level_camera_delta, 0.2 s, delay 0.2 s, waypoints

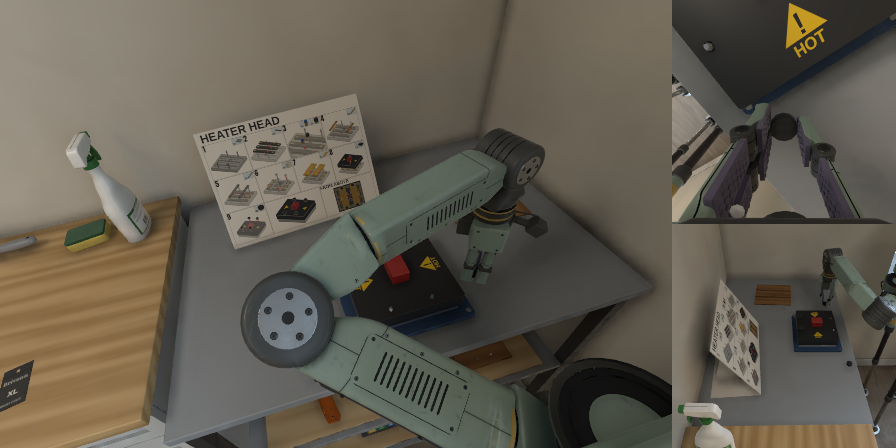R 209 520 386, 0 100 0, 31 0 95, 24. Base. Camera 1459, -8 69 72, 99 11 0

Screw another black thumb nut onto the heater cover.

R483497492499409500495 B500500500
